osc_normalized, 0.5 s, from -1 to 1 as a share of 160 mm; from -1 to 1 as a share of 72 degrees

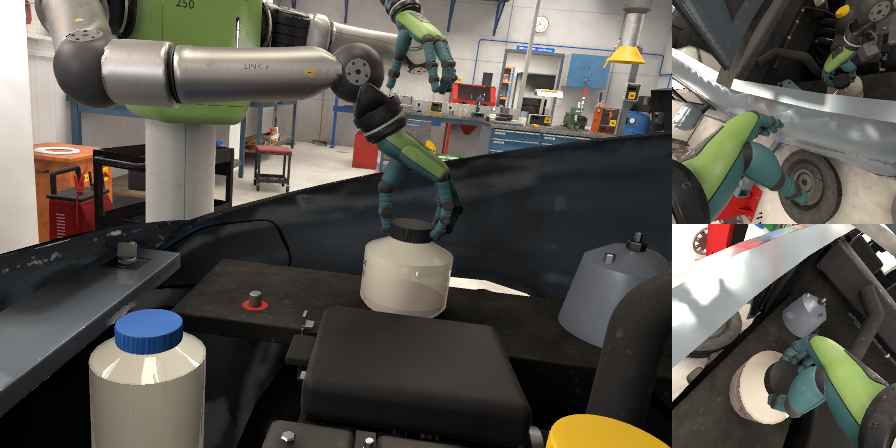R 640 56 951, -1 -2 -100, 63 78 -2, 51, tips 15 14 124, 21 78 125, 4 81 125, -12 74 121, -28 76 109. L 423 267 1148, 0 0 -100, -100 0 0, 96, tips 15 12 123, 21 -106 124, 4 -106 125, -13 -107 122, -28 -104 102. Camera 1092 -487 1128, -72 64 -26, 64 76 9

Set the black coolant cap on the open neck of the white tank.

[0.023, 0.013, 0.003, 0.005, -0.008, -0.673, 0.25, 0.000, 0.000, 0.000, 0.000, 0.000, 0.000, 0.000, 0.000, 0.000, 0.000, 0.000, 0.000, 0.000, 0.000, 0.000, 0.000, -0.001, 0.000, 0.000, 0.000, 0.000, -1.00, 0.000, 0.000, 0.000, 0.000, 0.000, 0.000, 0.000, 0.000, 0.000, 0.000, 0.000, 0.000, 0.000, 0.000, 0.000]
